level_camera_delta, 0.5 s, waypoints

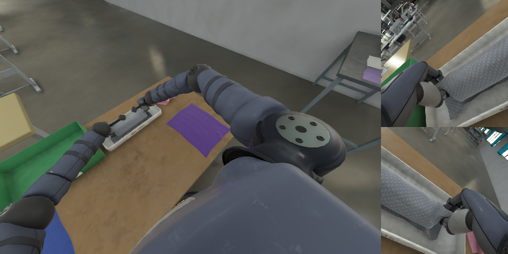R -297 636 558, -7 100 7, -73 -10 68, 0, tips 16 44 122, 21 58 126, 4 55 125, -13 50 122, -28 52 109. L -458 637 383, -7 100 7, 73 10 -68, 0, tips 17 -45 122, 22 -60 126, 4 -53 124, -12 -51 122, -28 -54 109. Base. Head -40 56. Camera 681, 0 83 56, 100 0 0

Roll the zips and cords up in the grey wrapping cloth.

R490514511500500500501t502518492i498485494m500495498r500500500l500500500 L489513510500500500501t500483492i498515494m500503498r500500500l500500500 B500500500
